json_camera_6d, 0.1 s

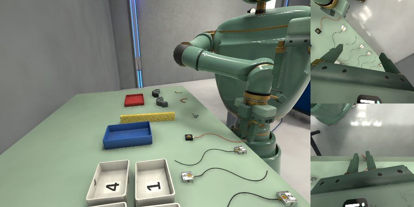R 308 109 545, -3 95 32, 34 32 -89, 22. L 302 -33 306, 6 94 35, 64 23 -74, 110. Camera 315, -6 -94 -35
{"right": {"position": [0.308, 0.109, 0.545], "rotation": [0.941, -0.083, 0.329, 0.338, 0.315, -0.887], "gripper": 0.022}, "left": {"position": [0.302, -0.033, 0.306], "rotation": [0.769, -0.263, 0.583, 0.637, 0.232, -0.735], "gripper": 0.110}}

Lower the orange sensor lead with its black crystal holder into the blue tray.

{"right": {"position": [0.308, 0.109, 0.544], "rotation": [0.941, -0.083, 0.329, 0.338, 0.315, -0.887], "gripper": 0.000}, "left": {"position": [0.302, -0.033, 0.306], "rotation": [0.769, -0.263, 0.583, 0.637, 0.232, -0.735], "gripper": 0.110}}
